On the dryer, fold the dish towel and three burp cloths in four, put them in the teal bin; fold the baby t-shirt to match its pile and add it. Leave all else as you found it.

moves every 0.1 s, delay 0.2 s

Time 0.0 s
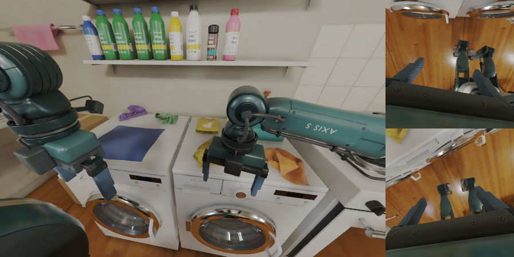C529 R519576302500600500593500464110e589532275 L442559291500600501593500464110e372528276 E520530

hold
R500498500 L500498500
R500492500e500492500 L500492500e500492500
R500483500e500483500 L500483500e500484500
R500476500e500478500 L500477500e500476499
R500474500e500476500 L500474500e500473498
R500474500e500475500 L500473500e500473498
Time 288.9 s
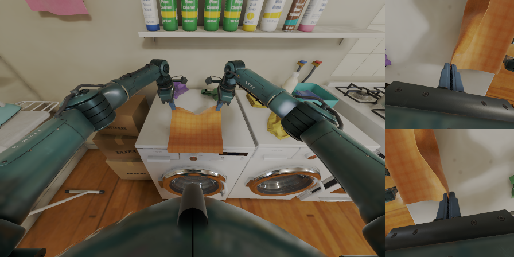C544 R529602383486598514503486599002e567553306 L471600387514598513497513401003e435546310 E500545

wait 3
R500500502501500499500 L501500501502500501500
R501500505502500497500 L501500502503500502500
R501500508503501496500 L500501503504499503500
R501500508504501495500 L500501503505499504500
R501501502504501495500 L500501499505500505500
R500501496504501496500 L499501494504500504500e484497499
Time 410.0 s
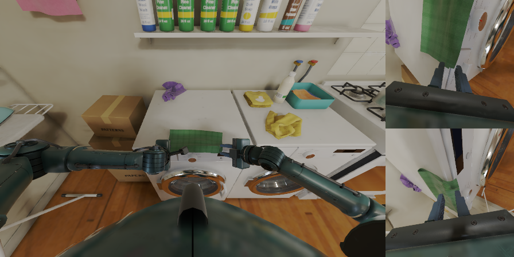C544 R529622334451562561499570428024e612585249 L468622336501572569499569428024e395568290 E500545

R500501499503497494500 L497498500
R500501498507494489500 L494495499500501500500
R501501498509493486500 L492493498
R501501497509493486503e501497504 L492494499500502500503
R500501498508493486500 L492494499
R501501498508493486500 L492494499499501500500
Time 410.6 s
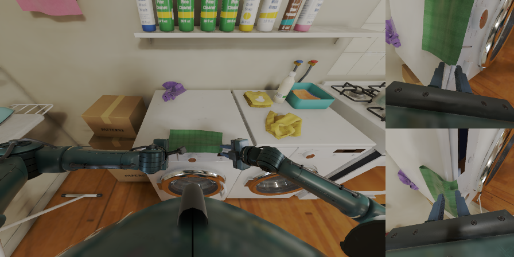C544 R530622333455564563514574434024e612585250 L466620336501572569498569428024e392567289 E500545

R500501498508493486500 L492494498499501500500
R501502498509493486500 L492494499500502500500
R500501497509492486500 L492494499
R501501497508492486500 L493493499500501500500
R501501498508493486503 L492494499499501500500
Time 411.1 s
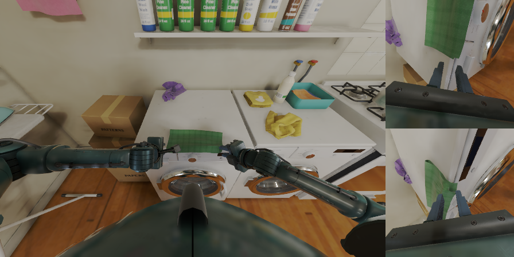C544 R530623332463564567541576450027e611585252 L462617335503573569496569427027e387564286 E500545

R501501499508493486500 L492494498499502500503
R500501498508493486500 L492494498
R500500498509493486500 L493494499500501500500e493490496
R500501497509493486500 L492494499500501500500e493490495
R501501498508493486500 L492494499500502500500
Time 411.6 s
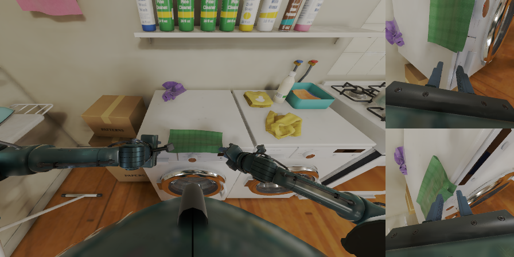C544 R530623331469563571564569466030e611585252 L458613334505573568494568427030e383560282 E500545

R500501498508493486503 L492494499
R500499498509493486500 L493494499499502500500
R500500498509493486500e500499503 L492494498
R500501498508493486504 L492493498500501500503
R501500498508493486500 L492494499500501500500
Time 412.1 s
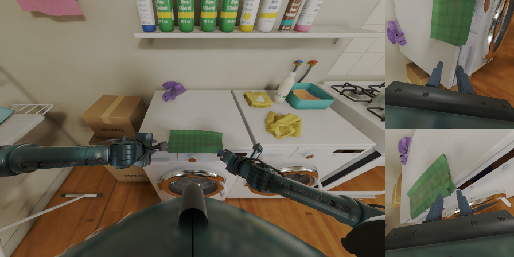C544 R530623330476558578585552488030e610586252 L454610334507574567492568427030e378556279 E500545

R501500498508493486503 L493494499500502500500
R500500498508493486500 L492494499
R499500498509493486500 L492494498499501500500
R500500498509493486500 L492494499499501500500
R500501498508493486500 L493494499500502500500
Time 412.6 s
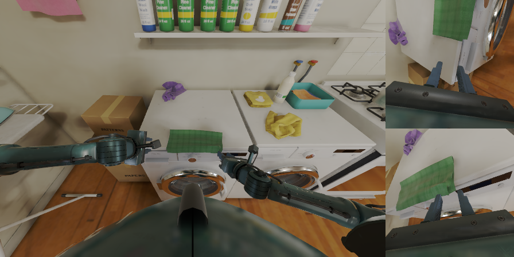C544 R530623329480552583596528506035e610586253 L449607333509574567490568427033e374553275 E500545

R500502499507494485503 L494494500500502500500
R500502500506496483500 L494494501
R501503500506497482500 L494494502499501500500
R500503500506497482500e494504508 L495494502499502500503
R500503500505497482500 L495494503
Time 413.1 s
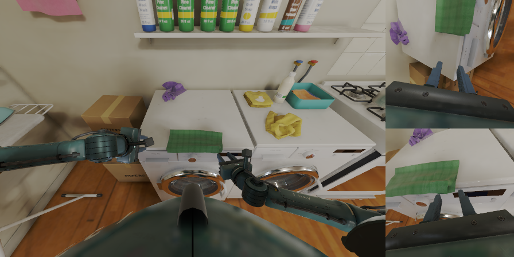C544 R530624328483545588598499519038e609587254 L446603333510574566488567427033e371550270 E500545

R500503500505498483500 L495495502499501501500
R501503500506498483500 L494494502499501501500
R501503500506497482500 L494494502499501500500
R500503500505497482500 L495494502499502500500
R500503500505497482503 L495495502
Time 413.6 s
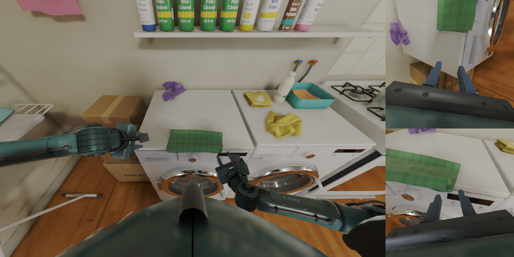C544 R530625328493540591591466522038e606589257 L443600334511575565486566426036e369547268 E500545

R500502500506497483500e494502506 L494494502499501500500
R500502500506497483500 L494494502499501500500
R500502500506497482500 L495494502499502500500
R500503500505497482500 L495495502
R499503500505497483500 L495494502500501500500
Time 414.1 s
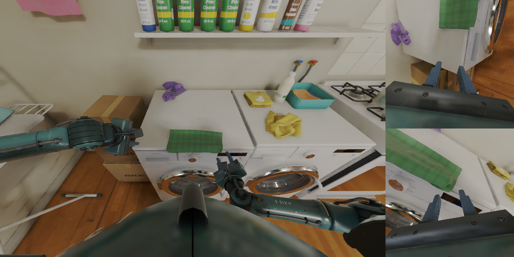C544 R530626328499532595574436522041e602591259 L440597335513577563484564425036e368545265 E500545

R499502500506497483500 L495494502499501500503
R499502499506497482500 L495494502499502501500
R500502500506498482503e495501506 L494494502
R499502500505498482500 L494494502499501500500
R499502500505497482500 L495494502499501500500
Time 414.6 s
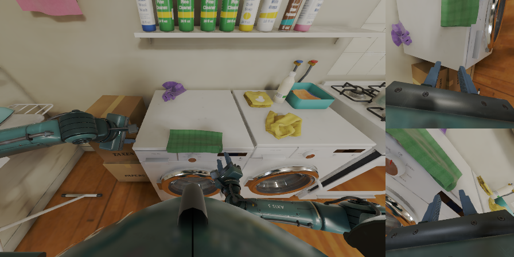C544 R530627328502523597550416518041e600593260 L438594336514577562482563425039e366543262 E500545

R499503500506497483500 L495495502499502500500
R499502500506497483500 L495495502
R499502499505497482500 L494494502499501500500
R499502499505497483500 L495494502
R499501500503498490500 L497496502500501500500
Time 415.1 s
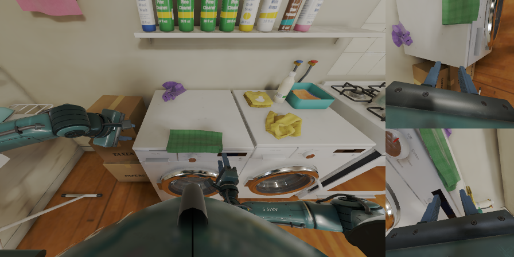C544 R529629328503510599516402510044e597594263 L434591337516578560480562424039e365542260 E500545

hold
R500500500500500500500
hold
R499500501500500500503
R494499511501500500500
R490497522502500500500e488501514
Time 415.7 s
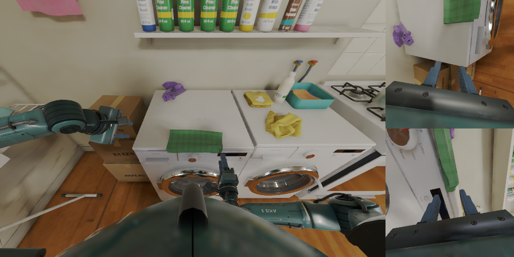C544 R529629327501506600500400506044e596594263 L433589338516579560479562424039e365541259 E500545

R492498522
R497499517
R500500514
R500499513500500500491
R500497507
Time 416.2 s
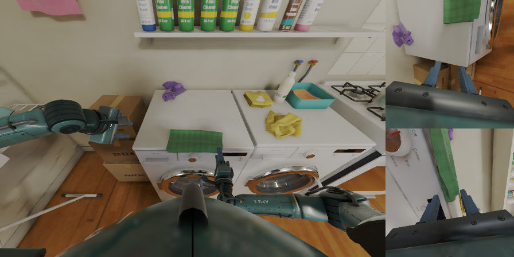C544 R526628336501504600500400504047e593594268 L433589338516579560479562424039e365541259 E500545

R500495500500500500487
R500495497
R500496497500500500490
R500497498
R500498499500500500492
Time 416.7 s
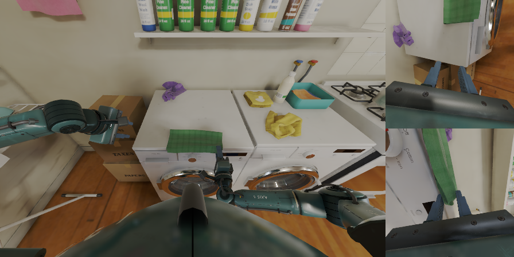C544 R526627339501504600500400504028e593593269 L433589338516579560479562424039e365541259 E500545

R500500502
R500502504500500500494
R500503504500500500494
hold
R500501500
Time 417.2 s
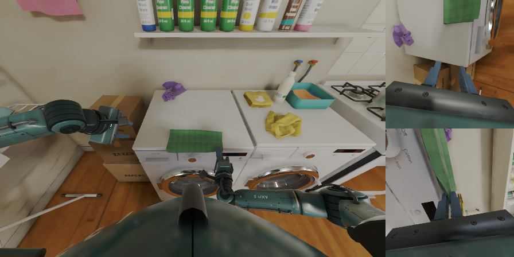C544 R526626339501504600500400504004e593593269 L433589338516579560479562424039e365541259 E500545

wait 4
R500501499
hold
hold
hold
R499498500500500498500
R499495500500500495500
R498493500500500493500
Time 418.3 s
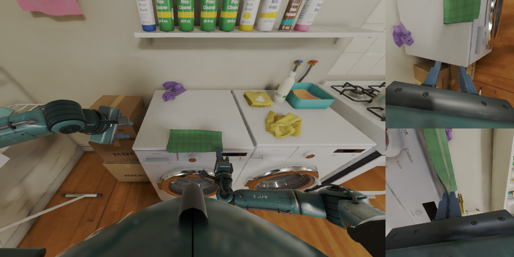C544 R526627339501503600499400503004e593593269 L433589338516579560479562424039e365541259 E500545

R499492501501500492500
R498490501501500491500
R498489500501500490500
R497489500501500489500e499495507
R497489500501500488500
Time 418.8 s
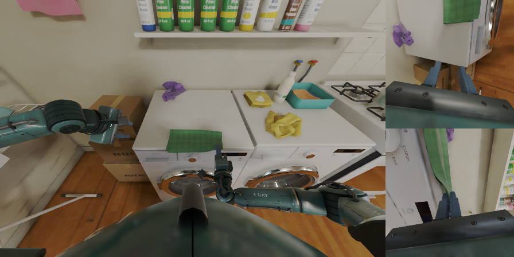C544 R525622339502503600485401503004e593592270 L433589338516579560479562424039e365541259 E500545

R497488500501500487500
R496488500501500487500
R494487501501501486500
R492488501501501486500
R491489501500500485500
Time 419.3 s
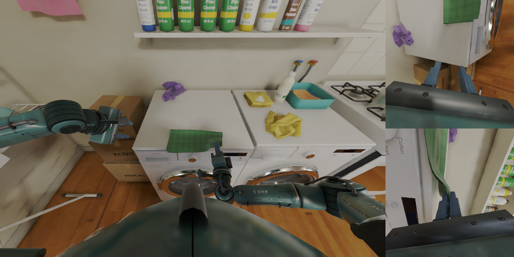C544 R523616339502501600463407501004e593590273 L433589338516579560479562424039e365541259 E500545

R491488501500500485500
R490487501500500484500
R489487501499501484500e491495512
R488488502499501483500e489495514
R487490502500500483500e488496513
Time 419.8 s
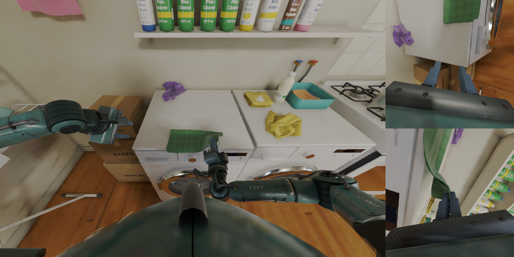C544 R519610340503500600439421502004e590589277 L433589338516579560479562424039e365541259 E500545

R486491502500500482500
R485490502499501482500
R484491502499501482500
R484492502499500481500
R483494503499500481500
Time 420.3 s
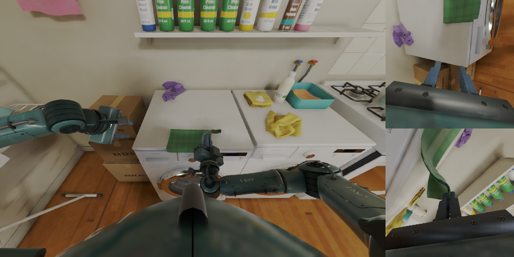C544 R511604341505500600417444504004e583587284 L433589338516579560479562424039e365541259 E500545

R483496504499501481500
R481497504499501481500
R481497503499500481500
R481498504499500481500
R482500505499500481500e479492511
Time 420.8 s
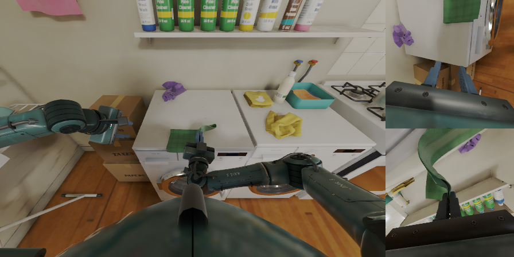C544 R502602343506500600403476506004e574585290 L433589338516579560479562424039e365541259 E500545

R482501505499500481500
R482502505499500481500
R482503505498501481500
R483504505499501481500
R484506504499500481500
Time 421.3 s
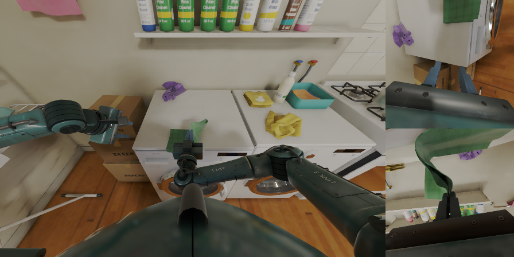C544 R492602345507500600401512507004e563582295 L433589338516579560479562424039e365541259 E500545

R485509504498500481500
R485510504498501482500
R485510503498501482500
R486510502499500482500
R487510502499500483500
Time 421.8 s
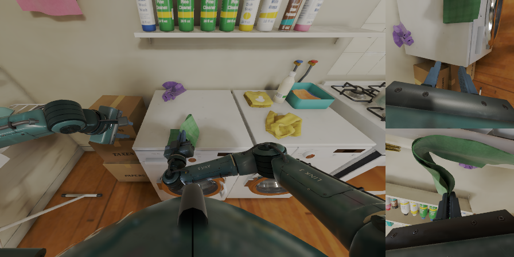C544 R484606348509500600411545508004e552581296 L433589338516579560479562424039e365541259 E500545

R488511500498500483500
R489512498498500483500
R490512497498500484500
R490511497498500485500
R491511497498500485500
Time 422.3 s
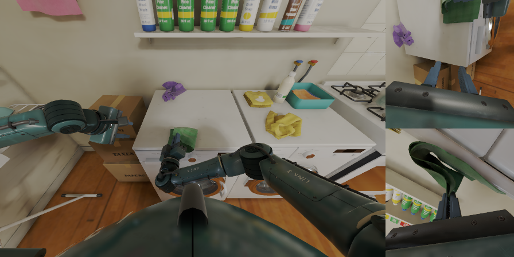C544 R478612348509500600429571507004e542581296 L433589338516579560479562424039e365541259 E500545

R492511497498501486500
R493510496498500486500
R495508495497500487500
R496507496497500488500
R496507495497500489500
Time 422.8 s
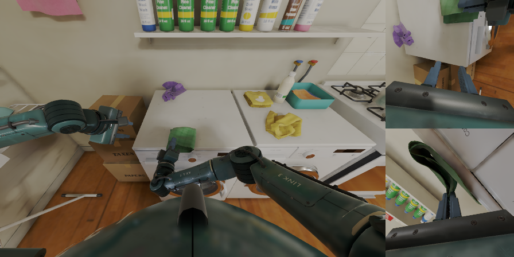C544 R473617346510501599451587504004e535582294 L433589338516579560479562424039e365541259 E500545

R496507495497500489500
R497506496497500490500e498506495
R498506497498500491500
R498505497498500492500
R497504497498500493500
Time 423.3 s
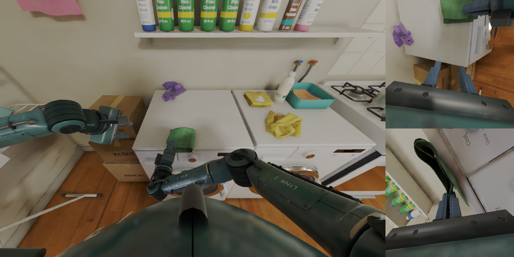C544 R471621344511504599469595499004e532583292 L433589338516579560479562424039e365541259 E500545

R498503497498500494500
R499502498
hold
hold
R499501498500496498500
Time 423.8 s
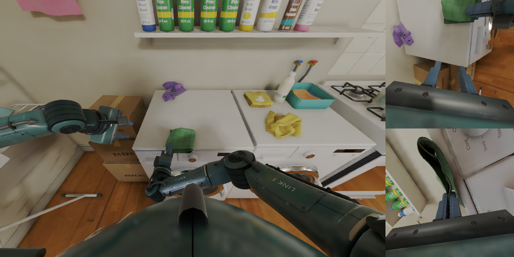C544 R470622343512506599478598497004e531583291 L433589338516579560479562424039e365541259 E500545

R499502496500493495500
R499502495500491494500
R498502495500492495505
R498501497500495497500
R499498498500498499512
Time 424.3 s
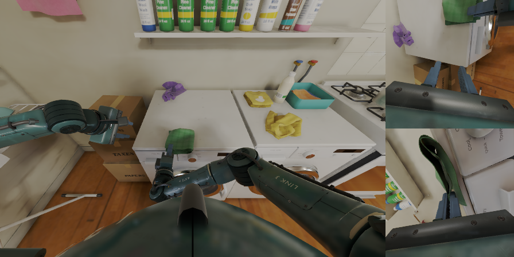C544 R470622341502505600485599495004e533582293 L433589338516579560479562424039e365541259 E500545

R500498499
R500498499
R500497495 L500500500
R500498490500500500503
R500500488
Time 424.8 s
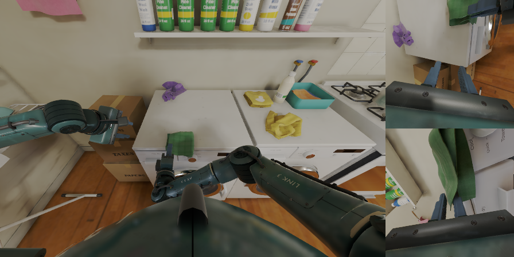C544 R469621340499505600487599495016e535581294 L433589338516579560479562424039e365541259 E500545

R500501487
R500501487
R499501488
R500500493
hold
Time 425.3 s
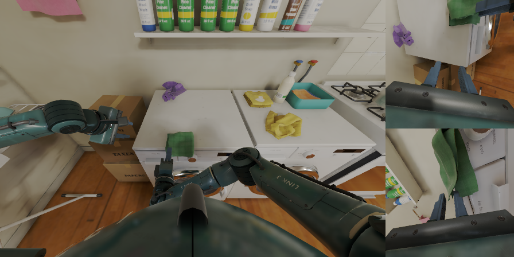C544 R469621333499505600487599495019e535583293 L433589338516579560479562424039e365541259 E500545

R500500500
hold
R500500500500500502503
R501501499500500508500
R501502498499501515503e506509495
R502502498499502518500
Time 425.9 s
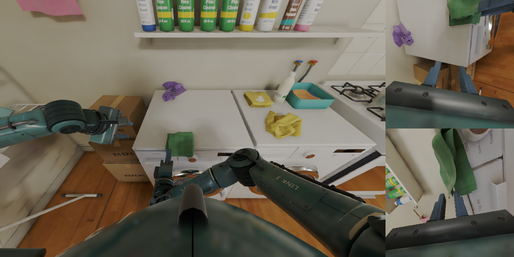C544 R469621332499505600484599495022e535583293 L433589338516579560479562424039e365541259 E500545

R502501499500502519500
R502501499500501519500
R502502498500501519503
R502502498500502519500
R502501498500502519500
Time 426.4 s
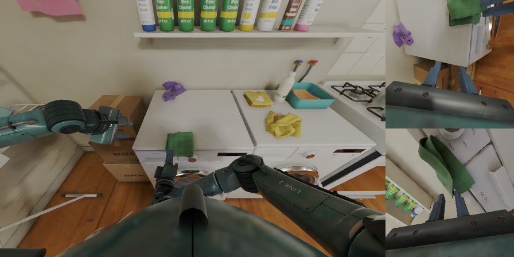C544 R470622331500506600453588495025e538587290 L433589338516579560479562424039e365541259 E500545

R502501498500501519500
R502501498500501518500
R502502498500501518500
R501502498500502519504
R502502498500502519500
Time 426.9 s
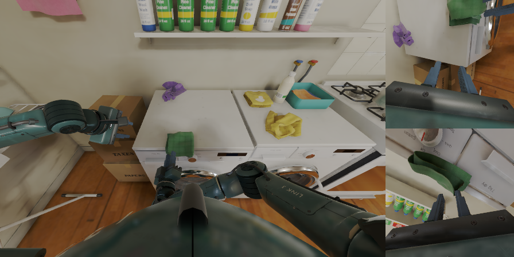C544 R471623330500506600428569496025e540591287 L433589338516579560479562424039e365541259 E500545

R502502498500501519504
R502502498500501519500
R501501498499501518500
R502501499499502518500
R502502498500502519503
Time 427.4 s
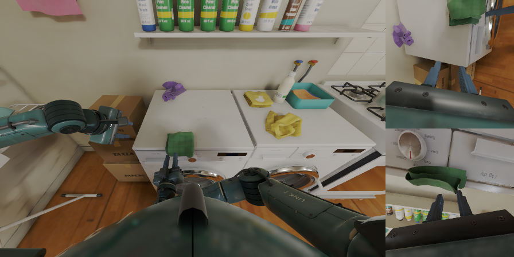C544 R472624329501506600407537498030e542595284 L433589338516579560479562424039e365541259 E500545

R502502498500501519500
R502501498500501519500
R502502498500501519500
R502502498500502518500
R502501499500502518500
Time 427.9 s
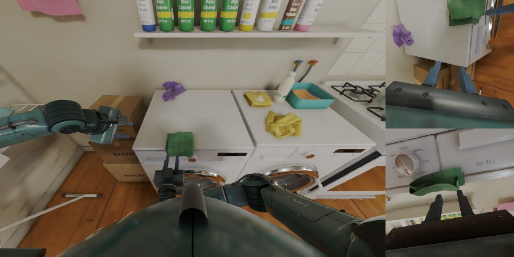C544 R473625328501507600400503500033e545598281 L433589338516579560479562424039e365541259 E500545

R501501500500501518503e502502497
R501501500500501518500
R501501500500502518500
R502502500499502518500
R502501501500501518500
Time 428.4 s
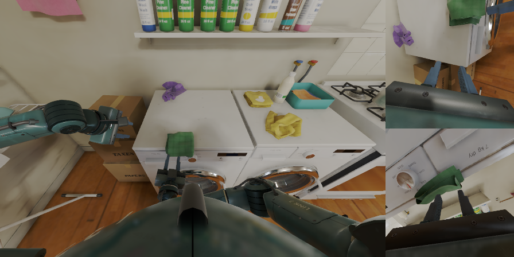C544 R474626328501507600405470503036e546600278 L433589338516579560479562424039e365541259 E500545

R502501501500501518500
R502502500500502517503
R502501500500502517500
R502501500500501518500
R502501500500501518500
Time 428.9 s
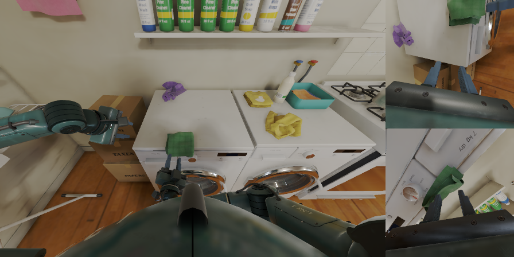C544 R475626328502507600420440506039e547603275 L433589338516579560479562424039e365541259 E500545

R502501500500502518500e502502498
R501501500500502518500
R501501500500501518500
R502502500499501518503
R502501501500502518500
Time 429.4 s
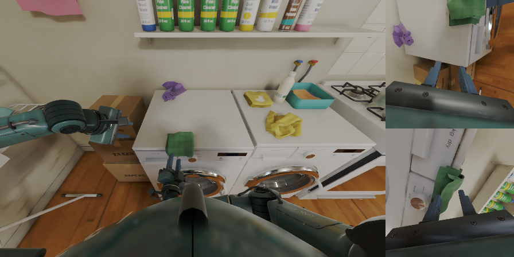C544 R476627328501508600444417507039e548604273 L433589338516579560479562424039e365541259 E500545

R502501501500502518500
R502501500500501517500
R502501500500501517500
R501501500500501518500
R501502500500502518500
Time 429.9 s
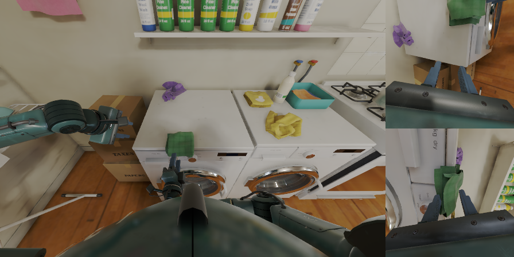C544 R477627328501508600474404508042e550606270 L433589338516579560479562424039e365541259 E500545

R502501500500502517503e501501498
R501500500500501511500
hold
hold
hold
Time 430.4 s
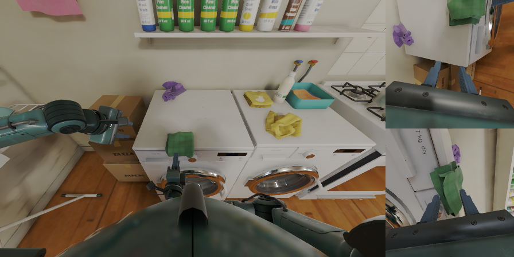C544 R478628328501508600500400508045e551607268 L433589338516579560479562424039e365541259 E500545

hold
L507503503498500501497
L515505507497500501500
L522508511496500501494
L526509513495500501491e518501536
L531511515494500502500
L534511517494500502494
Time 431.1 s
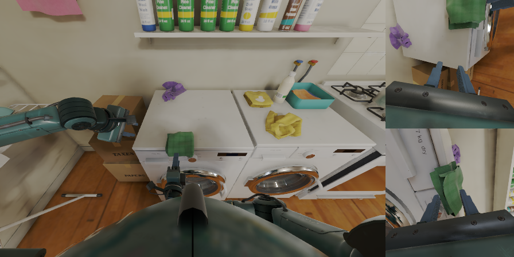C544 R478628328501508600500400508045e551607268 L439591340516581557478559422033e368542267 E500545

L537513518493500502500
L538513518493500502494
L539513519493500502500
L539514518494500502500
L536519514496500501500
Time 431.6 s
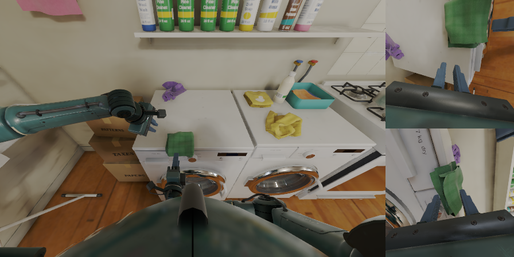C544 R478628328501508600500400508045e551607268 L457598349513588546476548415015e384544288 E500545

L532525508e530511518
L527527506e525511513
L525524505
L521520504
L516515503
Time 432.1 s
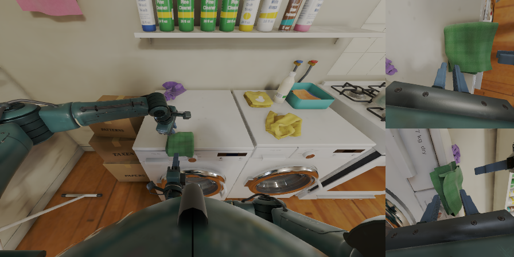C544 R478628328501508600500400508045e551607268 L475609355511591540476542412015e402549301 E500545

L508508502
hold
hold
hold
L500500500
hold
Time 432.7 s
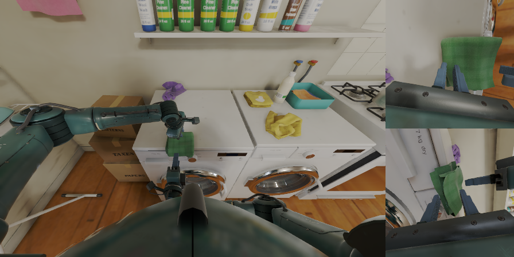C544 R478628328501508600500400508045e551607268 L482615357511591541476542413015e409553303 E500545

L500502500
L500505500
L500506500
L500506500
L500506500
L500506500
L500506500
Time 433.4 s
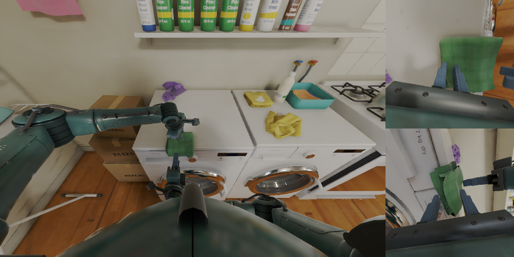C544 R478628328501508600500400508045e551607268 L482617357511591541476542413015e409554303 E500545

L500506500
L500506500
L500506500500500500497
L500506500
L501506500
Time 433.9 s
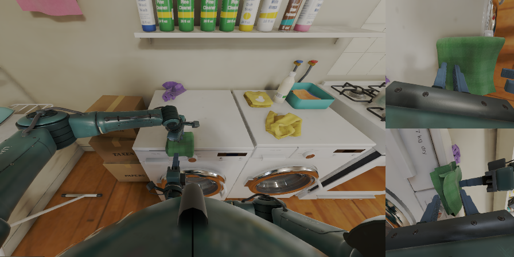C544 R478628328501508600500400508045e551607268 L482620357511591541476542413015e410556303 E500545

L501506500
L500506500
L500504500
L500500500500500500503
L500500500500500500503
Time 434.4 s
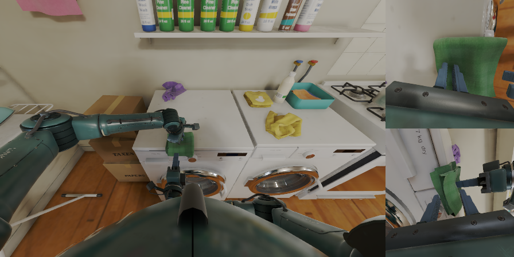C544 R478628328501508600500400508045e551607268 L482624357511591541476542413012e410557303 E500545

hold
hold
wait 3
L500501501
L500502503
L500502505
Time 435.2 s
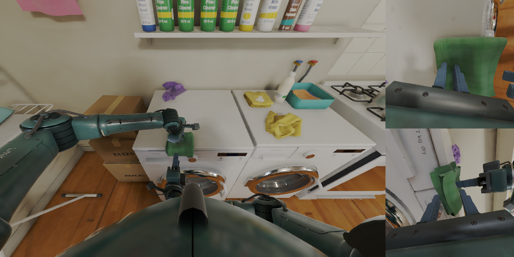C544 R478628328501508600500400508045e551607268 L482623357511590541476543413015e410557303 E500545

L500501507
L500501508
L499502508
L499502508
L500502508
